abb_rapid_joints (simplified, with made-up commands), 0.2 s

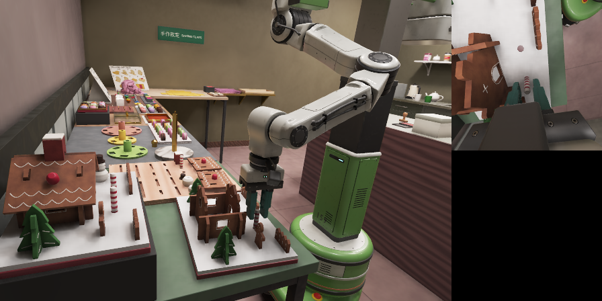R joints -102 71 110 87 -71 -70 102, 598 361 50, 0 0 -100, -100 8 0, 26. Torso joints 596. Base. Camera 927 888 404, -38 -87 -31, -92 38 7
MoveAbsJ [-102.2,71.2,110.3,87.4,-70.8,-69.8,102.5], v10, fine, tool0;
g_MoveTo 26.3;
Set_torso [595.7];
Set_base [0.0,0.0,0.0];

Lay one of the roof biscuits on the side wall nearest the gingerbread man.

MoveAbsJ [-103.2,73.6,108.4,92.4,-71.9,-73.0,97.5], v200, fine, tool0;
